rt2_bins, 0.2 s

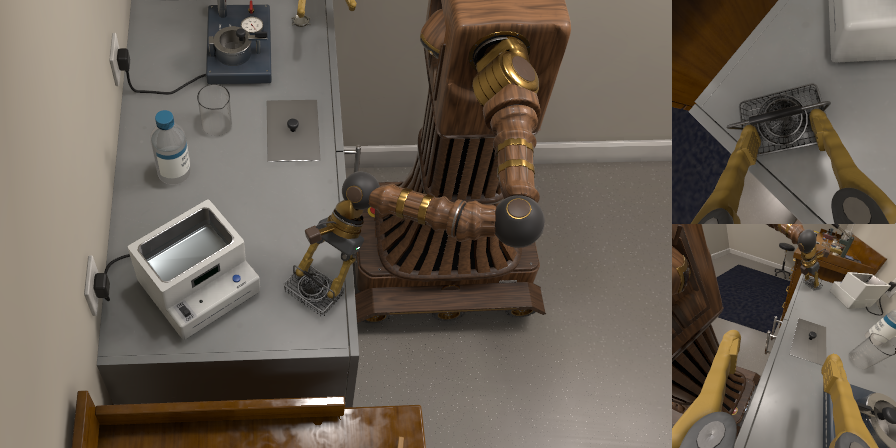R 379 -65 175, -13 89 -44, 99 13 -3, 100. L 421 544 30, 39 45 -81, 76 -65 0, 63. Camera 495 1455 1615, -6 -55 -83, -100 6 4

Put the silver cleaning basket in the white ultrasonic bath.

0 128 128 128 128 128 128 0 124 124 140 128 128 127 93
